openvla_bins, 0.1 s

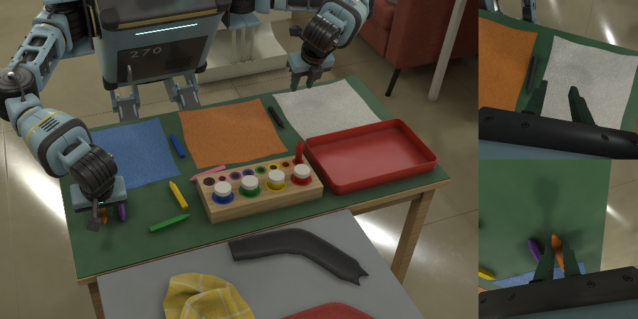R -312 121 1276, -13 48 87, -95 18 -24, 15. L 171 -205 1528, -14 49 86, 94 -22 27, 37. Base. Camera 1731, 1 -75 -67

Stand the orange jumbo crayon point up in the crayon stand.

130 116 120 126 128 126 22 128 128 128 128 128 128 85 128 128 128
